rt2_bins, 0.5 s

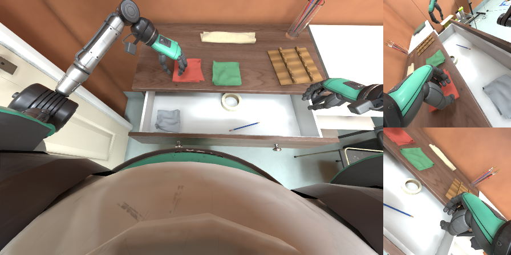R 374 -393 231, 5 2 -100, 96 28 5, 22, tips 15 28 124, 21 65 125, 4 65 125, -12 66 122, -27 68 109. L 479 121 218, -1 -1 -100, -4 100 -1, 30, tips 15 -24 124, 21 -69 125, 4 -70 125, -12 -70 121, -28 -71 109. Base. Head 6 66. Camera 93 6 641, 33 4 -94, 10 -100 -1

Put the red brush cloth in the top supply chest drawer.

0 128 128 128 128 128 128 195 128 128 128 128 128 128 128 128 128 128 128 128 128 128 128 175 137 114 128 128 128 175 128 128 128 128 128 128 128 128 128 128 128 128 128 128 128 128 128 128 128 128
